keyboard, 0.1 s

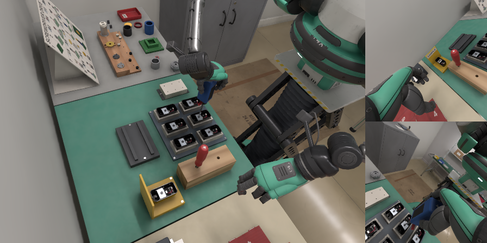R 148 589 593, 5 99 11, 70 -12 70, 36, tips 12 21 124, 22 71 125, 4 73 125, -14 66 122, -27 67 109. L 251 574 237, 0 100 3, 98 0 20, 54, tips 15 -12 124, 23 -81 125, 6 -81 126, -10 -40 66, -21 -40 59. Base. Camera 1584, 9 80 59, 99 -11 0

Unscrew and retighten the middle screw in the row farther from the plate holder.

R> d1 x15
